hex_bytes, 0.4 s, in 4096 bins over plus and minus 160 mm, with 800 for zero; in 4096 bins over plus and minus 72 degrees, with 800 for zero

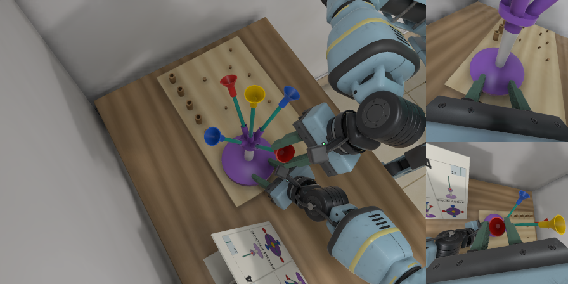R 97 655 250, -61 79 7, -56 -50 66, 32. L 81 924 306, -54 62 57, 72 0 69, 49. Base. Camera 973, -5 92 39, 100 6 0

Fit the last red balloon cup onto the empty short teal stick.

7BF7F9872800800800C068008008008008008008C2800800800
